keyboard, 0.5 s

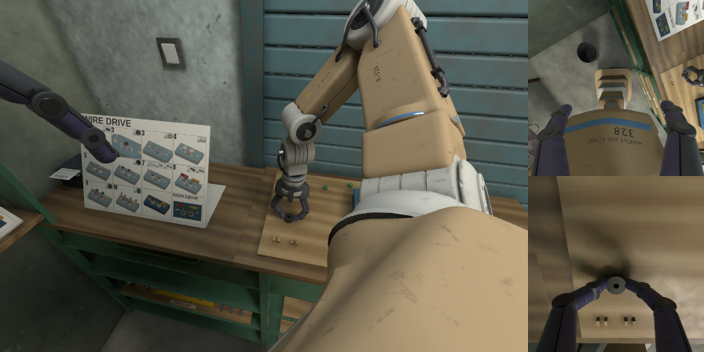R 76 515 420, 0 100 0, 97 0 -24, 23, tips 0 -19 146, 0 20 146. L -187 106 102, 0 100 0, 58 0 81, 126, tips 0 75 146, 0 -74 147. Base. Head -54 40. Camera 543, 0 65 76, 100 0 0

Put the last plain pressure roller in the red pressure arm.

R> d92 r37 s3 e1 x15
